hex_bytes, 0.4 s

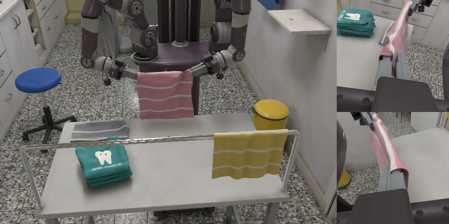R -129 651 1214, 95 30 -13, -12 -6 -99, 2. L 85 653 1236, -91 30 -28, -28 6 96, 10. Base. Camera 1696, -1 57 82, 100 1 0

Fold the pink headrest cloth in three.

7BD7D780E800800800FFE7C8826806800800800F36800800800
